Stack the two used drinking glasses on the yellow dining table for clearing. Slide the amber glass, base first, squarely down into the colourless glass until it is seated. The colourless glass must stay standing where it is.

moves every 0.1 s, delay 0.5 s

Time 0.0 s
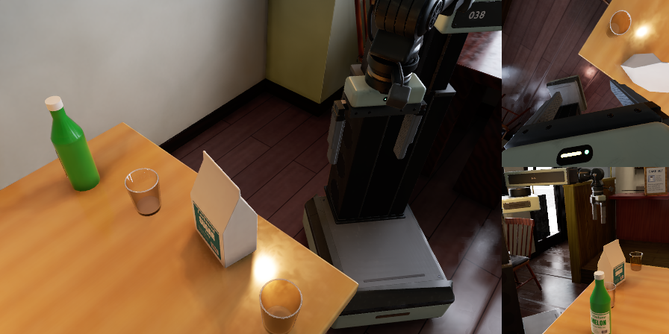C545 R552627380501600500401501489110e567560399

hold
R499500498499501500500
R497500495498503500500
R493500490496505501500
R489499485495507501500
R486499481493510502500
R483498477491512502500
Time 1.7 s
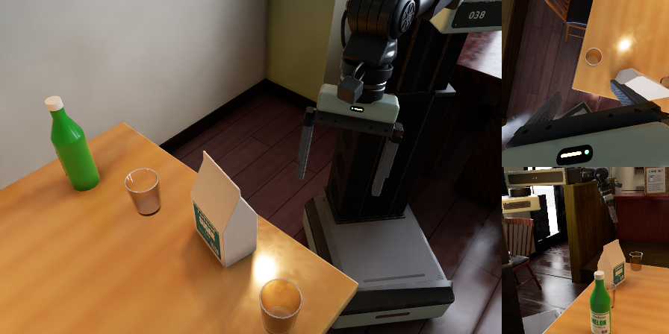C545 R535625360490596475404498527110e558560396

R493496496497503501500
hold
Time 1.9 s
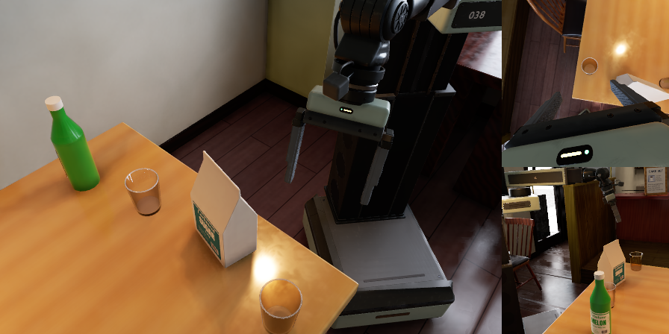C545 R530623356486594469407498537110e556560395

R500500500
hold
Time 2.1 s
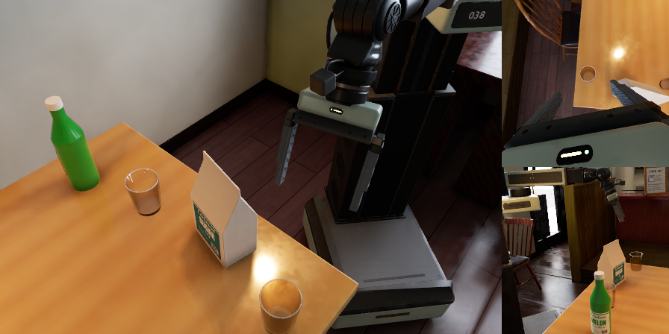C545 R526622353482592465410499544110e554560395

hold
R500501500
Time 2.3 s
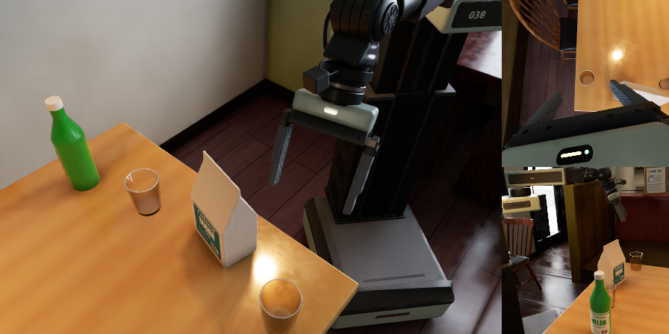C545 R523621351481591464412500547110e553560394

R500505500e500505501
R500510500e500510500
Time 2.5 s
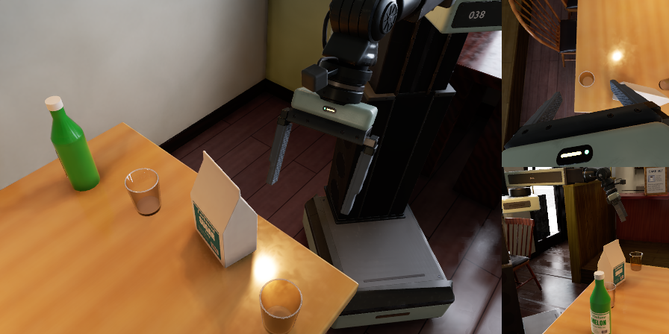C545 R523621351480591463412500548110e553560394

R500515500e500515500
R500520500e500519500
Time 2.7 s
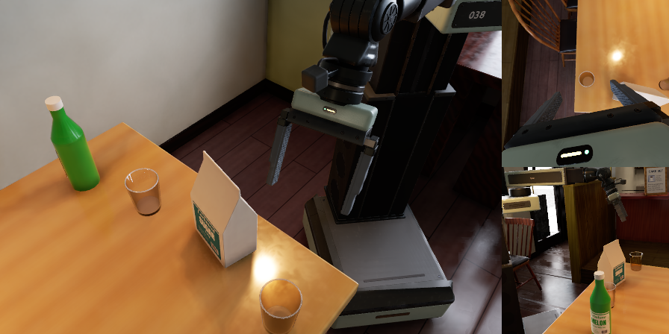C545 R523621351480591463412500547110e553560394

R500525500e499522498
R500529500e498523497
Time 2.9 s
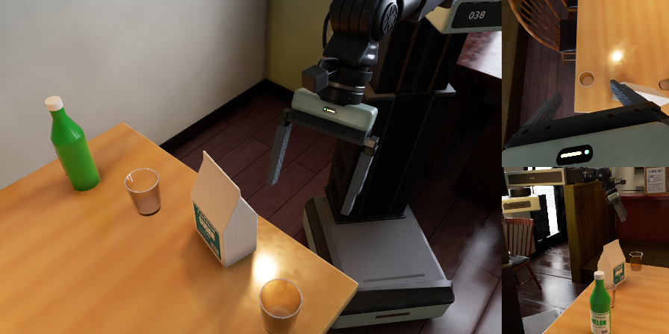C545 R523621351480591463412500547110e553560394

R500529500e498523496
R500528500e499523498
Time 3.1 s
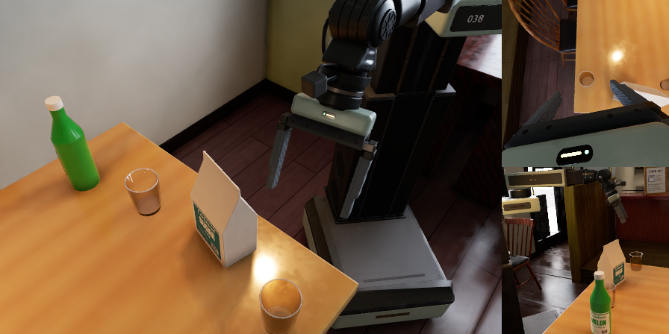C545 R523624351480591463412500547110e553562394

R500527500e500523499
R500526500e500523500
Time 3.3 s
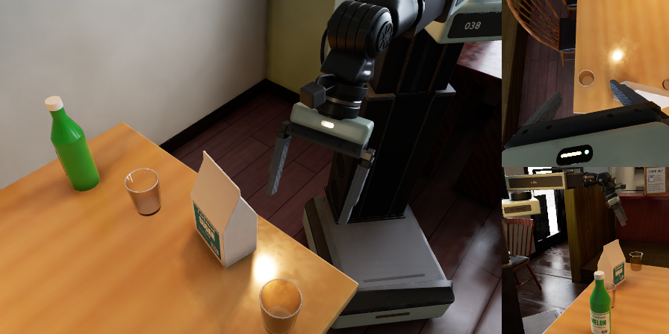C545 R523628351480591463412500547110e553566394

R500528500e500522499
R500528500e499523499
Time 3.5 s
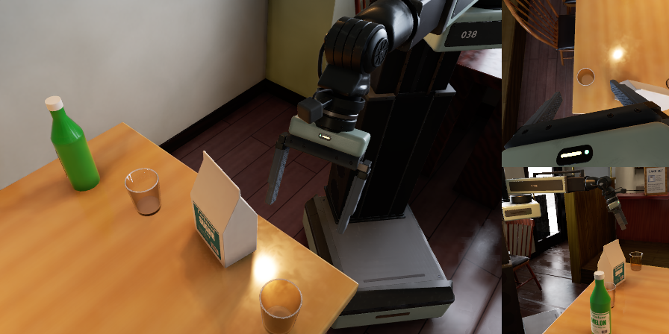C545 R523634351481591464412500547110e553571394

R500527500e500522500
R500527500e500523500
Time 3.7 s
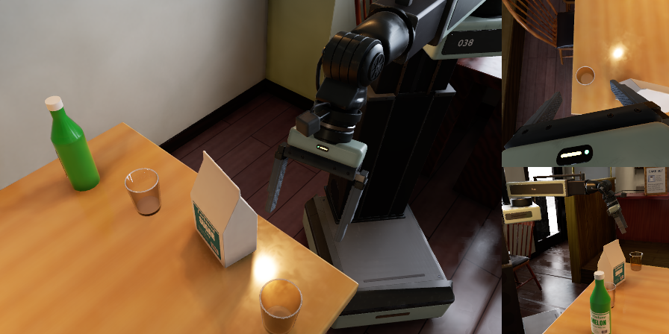C545 R523639351481591464412500547110e553576393

R500526500e500522500
R500528500e500523499
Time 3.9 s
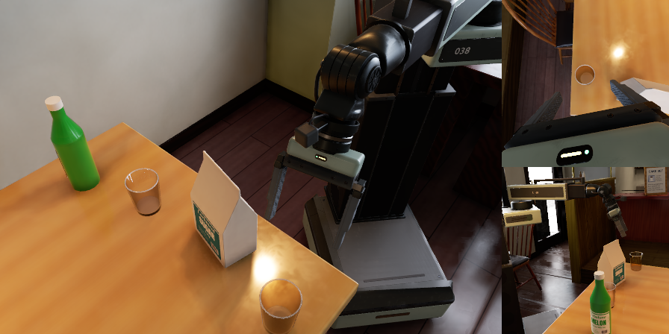C545 R523644351481591464412500547110e553581393

R500527500e500522500
R500527500e500523500
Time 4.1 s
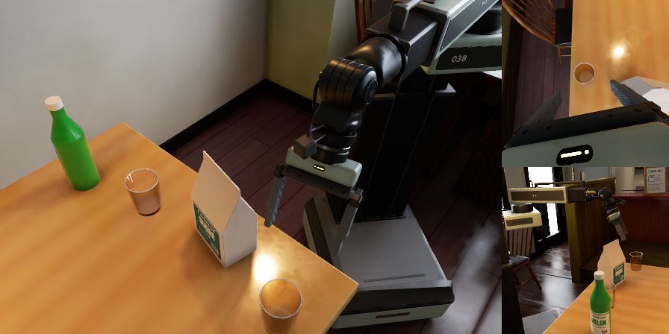C545 R523649351481592465412500547110e552586393

R500527500e500523500
R500527500e500522500
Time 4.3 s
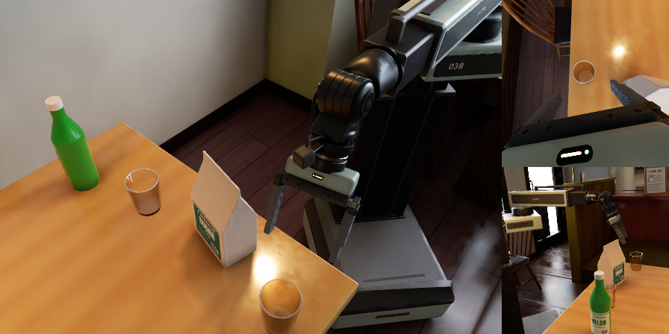C545 R523654351481591464412500547110e553591393

R500527500e500522499
R501527500e500523500
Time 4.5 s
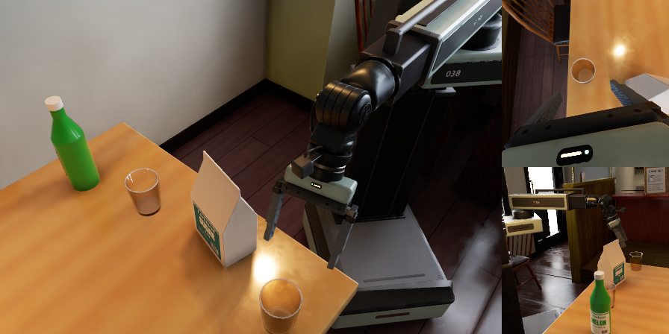C545 R523659351481592465412500547110e553596393

R501525500e501523501
R500521500e502523504
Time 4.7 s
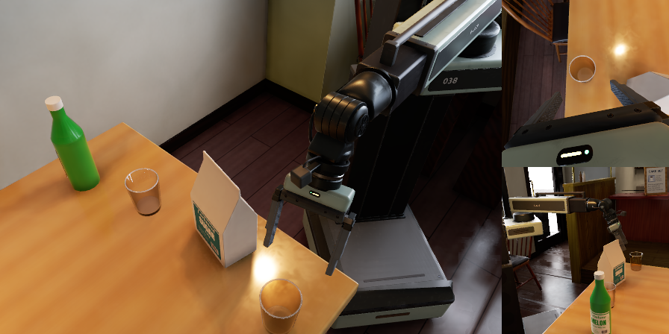C545 R523664351481591464412500547110e553601393

R500515501e501517503
R500509501e500509501
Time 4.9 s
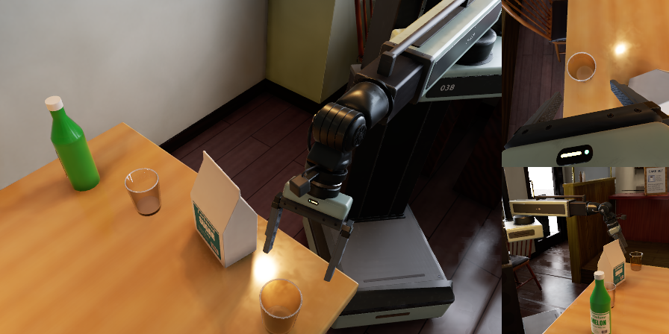C545 R523669351481591464412500547110e553606393

hold
hold
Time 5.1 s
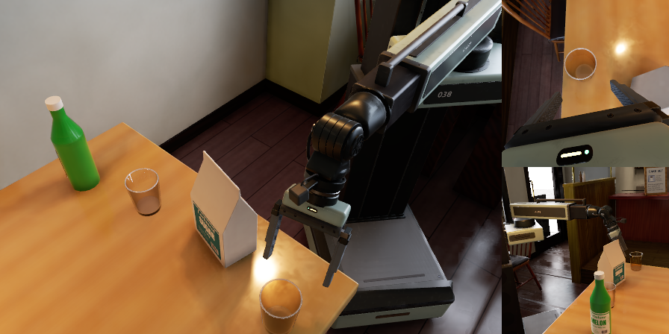C545 R523673351481591464412500547110e553611393

hold
hold
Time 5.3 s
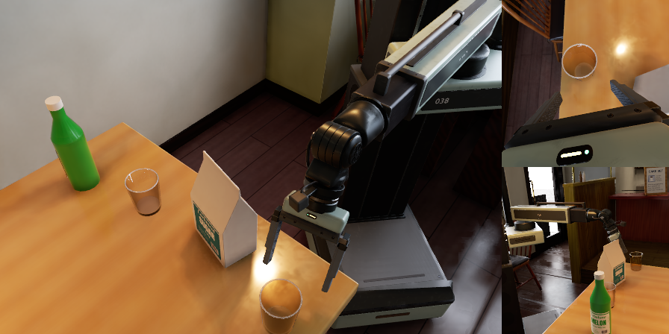C545 R523678351480591463412500547110e553616394

R495500492
R491500483
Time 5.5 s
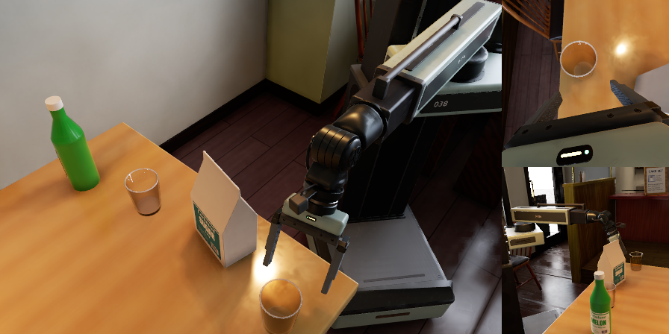C545 R523680351480591463412500547110e553619394

R486500475
R484499471
R485499472
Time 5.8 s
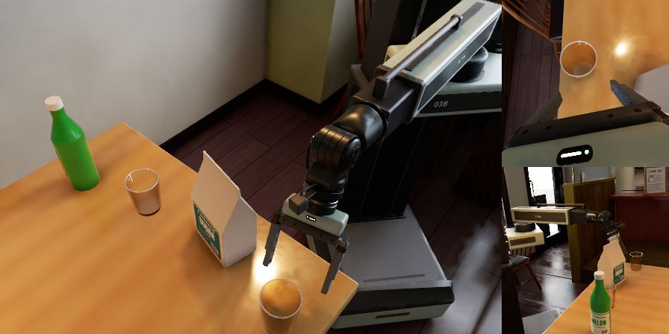C545 R523680351480591463412500547110e553619394

R489499478
R492499485
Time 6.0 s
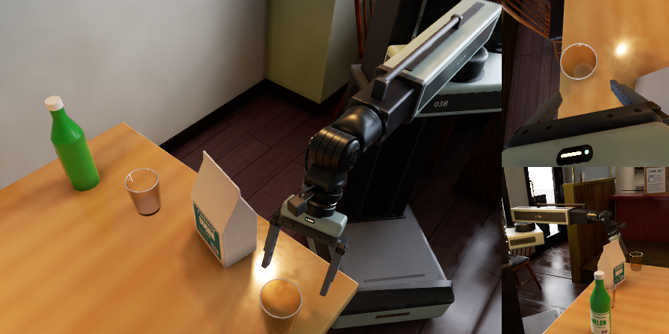C545 R522680349480591463412500547110e552619393

R495499491
R497499496
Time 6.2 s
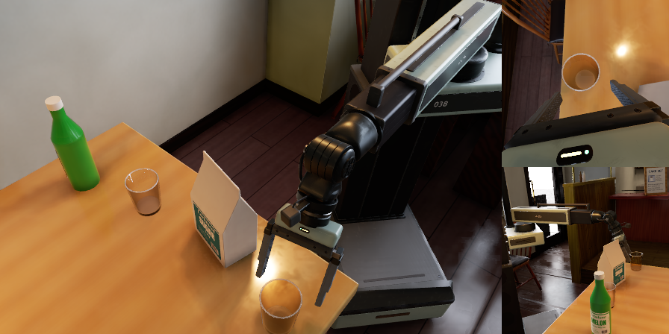C545 R519680343480591463412500547110e550619388

R499499499
R500499500500500500460
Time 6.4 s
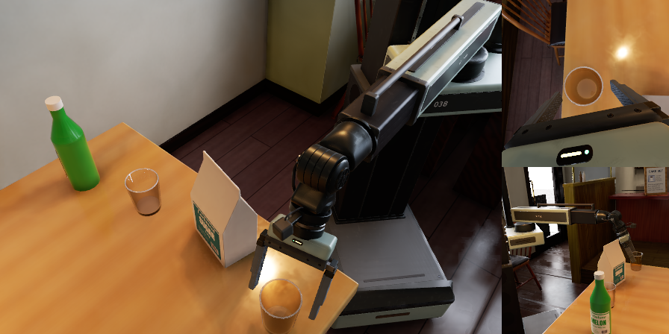C545 R516680338480591463412500547110e546619382

R500500500500500500460
R500500500500500500460
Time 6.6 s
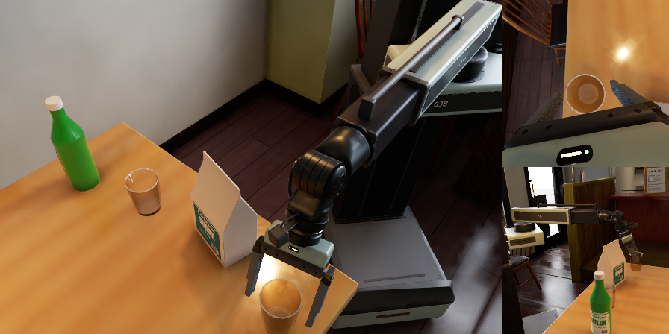C545 R515680335480591463412500547110e544619379

hold
hold
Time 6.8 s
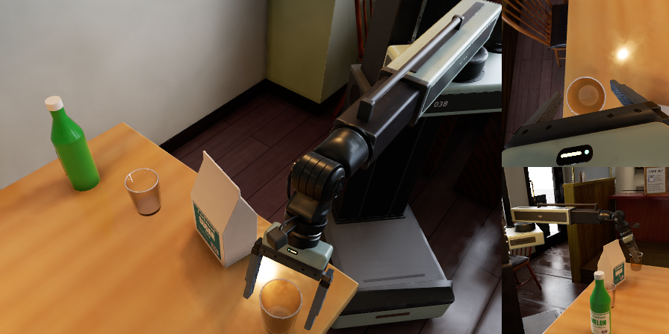C545 R514680334480591463412500547110e543619378

R500500500500500500469
hold
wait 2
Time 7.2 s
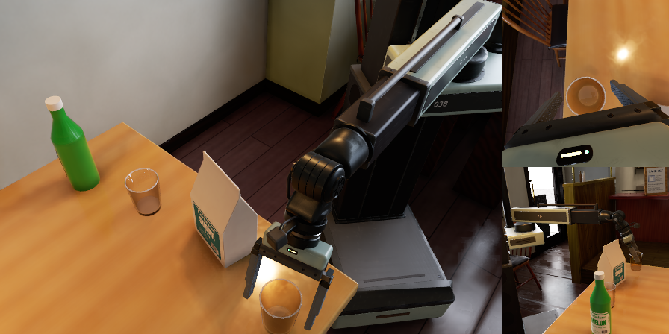C545 R514680334480591463412500547110e543619378

R500500500500500500490
hold
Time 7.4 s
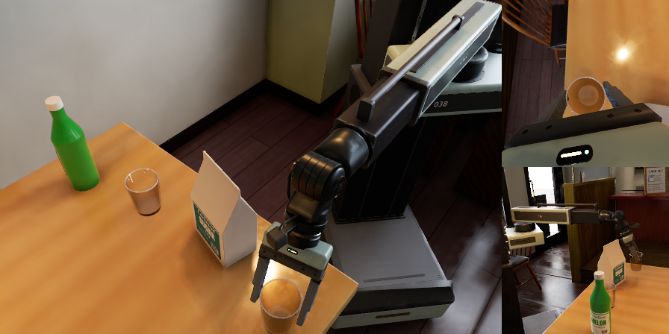C545 R514680334480591463412500547071e543619378

hold
R500498500
R500492500e500492500
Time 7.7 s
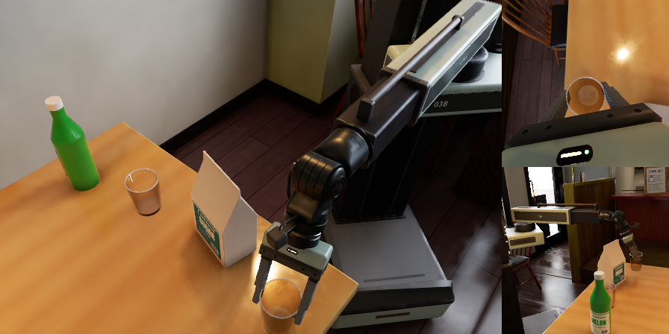C545 R514680334480591463412500547071e543619378

R500484500e500485500
R500477500e501479501
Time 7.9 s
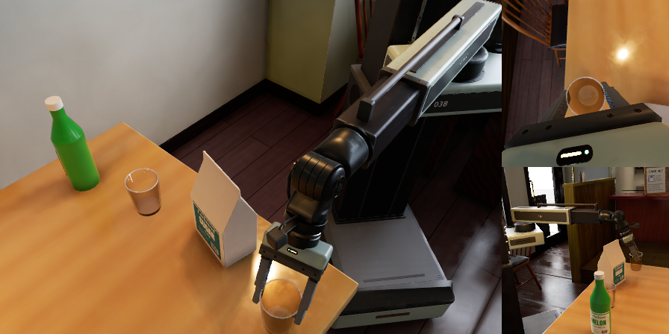C545 R514680334480591463412500547071e543619378

R500471500e502477504
R500470500e503477505
R501471501e502477503
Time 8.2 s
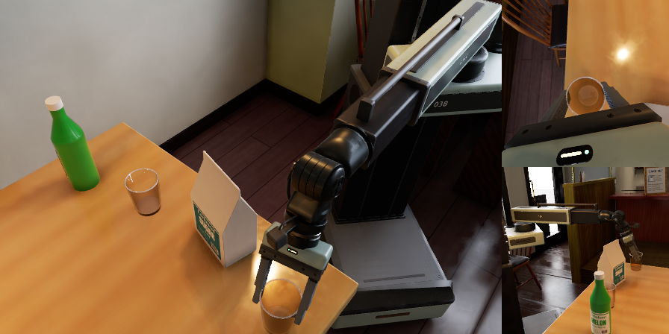C545 R514679334480591463412500547071e543619378

R501472500e501477502
R500473500e500477500
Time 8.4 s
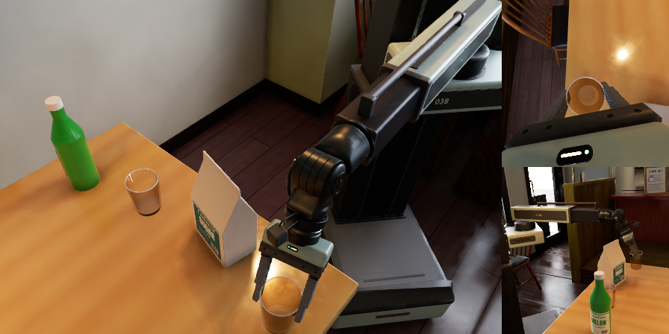C545 R514676334480591463412500547071e543616378

R500473500e500478500
R500474501e500477500
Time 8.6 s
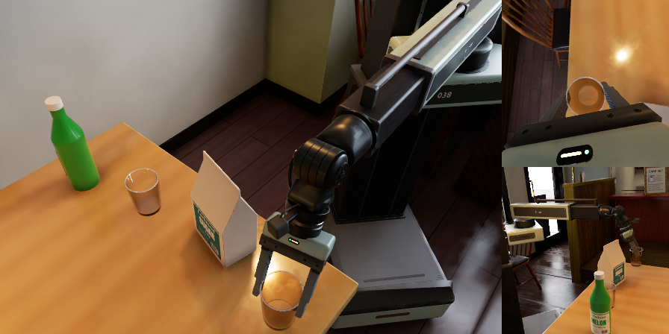C545 R514671334479590462412500547071e544611378

R500479500e498477497
R500487500e498485496
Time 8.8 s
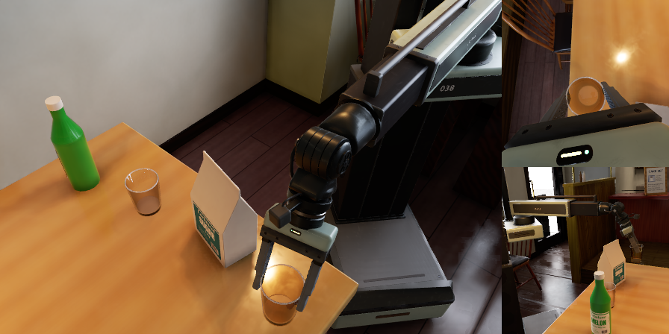C545 R514666334479590461412500547071e544606379

hold
hold
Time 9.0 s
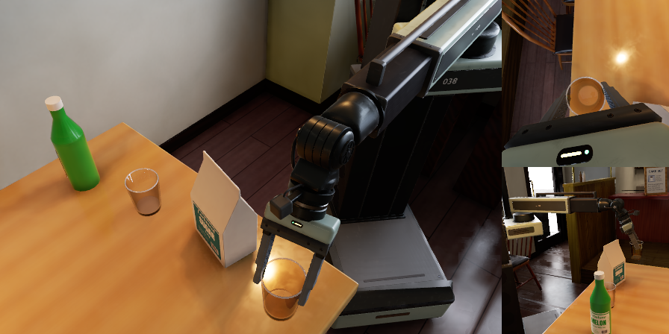C545 R514661334479590461412500547071e544601379

hold
hold
